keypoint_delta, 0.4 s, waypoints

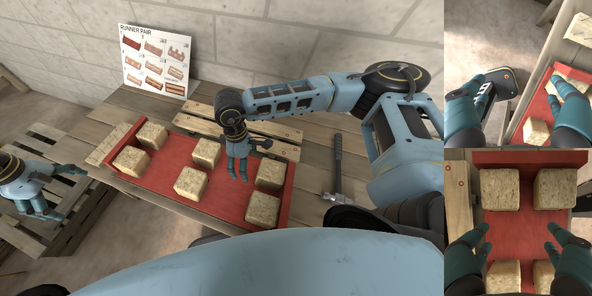R 74 462 239, 26 96 -11, -36 -1 -93, 91, tips 19 -53 131, 19 54 131, -19 54 131, -19 -54 131. L -420 427 130, 0 100 0, 4 0 100, 103, tips 19 59 131, 19 -59 131, -19 -59 131, -19 59 131. Base. Head -13 57. Camera 584, 0 84 54, 100 0 0

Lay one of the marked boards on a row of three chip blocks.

R505497606459507502472510531t500505500i500494500m500493500r500507500 L500500501500500494501500503t500501500i500500500m500499500r500500500 B500500500
